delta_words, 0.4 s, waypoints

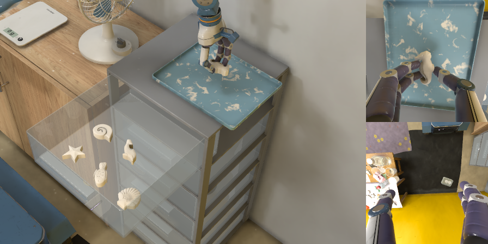R -385 921 353, 0 100 0, 66 0 75, 126, tips 0 -75 146, 12 74 147, -12 74 147. L 133 916 1047, 19 98 -5, -66 9 -75, 21, tips 0 20 145, 12 -20 147, -12 -16 146. Camera 1125, 3 74 67, 100 -4 0

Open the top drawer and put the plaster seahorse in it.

R right 0 tipaway 0 L left 44 down 1 near 57 close 15t500490497i500511497m500504499
